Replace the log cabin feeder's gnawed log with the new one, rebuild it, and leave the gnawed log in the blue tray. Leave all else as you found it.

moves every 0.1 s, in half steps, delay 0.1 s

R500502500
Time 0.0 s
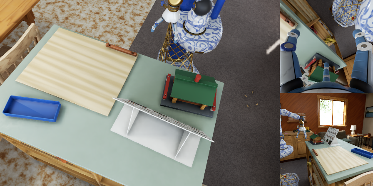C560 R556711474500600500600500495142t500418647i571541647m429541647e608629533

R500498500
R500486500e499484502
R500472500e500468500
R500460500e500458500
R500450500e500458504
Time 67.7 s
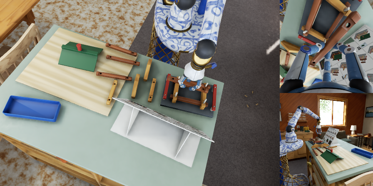C560 R572710389501600504478504403024t500487648i515519649m482515647e588615458

R400498553
R400508553501498503500
R400514553501496503500
R402518554
R402524554499498502500
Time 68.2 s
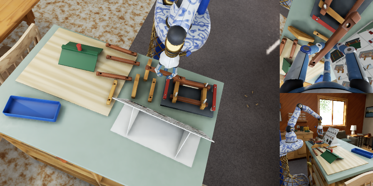C560 R545711404501600503480503402024t500487648i515519649m482515647e578610466

R403530553499498502500
R404532551499498502500
R404536551499498502500
R406538552499498502500
R408542551499498502500
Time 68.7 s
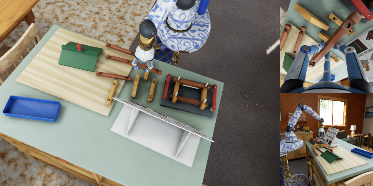C560 R519719418500600502482502402024t500487648i515519649m482515647e568610465

R409546549499498502500e453522482
R409550549499498502500e448526482
R413558547499498502500e440530484
R420566544499498502500e437534485
R440576532499498502500e443540483
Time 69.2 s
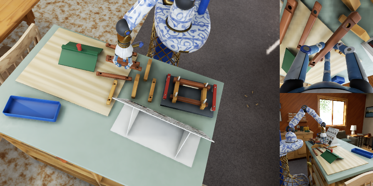C560 R495732432500600501484501401024t500487648i514519649m482515647e553617461

R463582520497498501500e450540483
R482566508
R495542501499500502500
R503520499
hold
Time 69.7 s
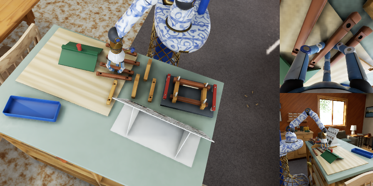C560 R488748436500600501485501401024t500487648i514519649m482515647e541627456

hold
hold
Rt500503499i498495499m506493497
Rt500501500i499500500m501500500
R499504497t500499500i501501500m499501500
R499502497t500500499i502501500m498501500
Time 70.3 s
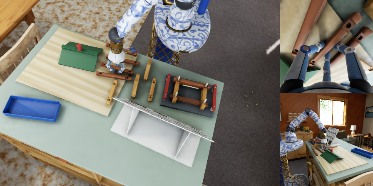C560 R488748436500600500485500401026t500485649i514519649m482515647e541627456

R499502497t500499499i503502500m497501500
R499498497t500499499i504502500m497501500
R499484495t500490498i508500499m492502499
R502464492t500485498i511498498m489503499
R515440490t500485499i511498498m489503499
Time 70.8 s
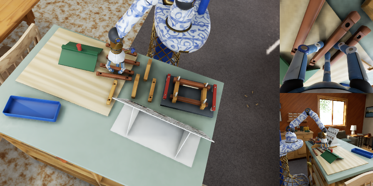C560 R488747435500600500485500401034t500481647i518521648m477517647e541626456

R534424489502502501500t500492500i507498499m494501500
R560428484i504498500m499499500
R581442480503502499500i501498500m502498500
R593458475502504497500m503498500
R598470473m503498500
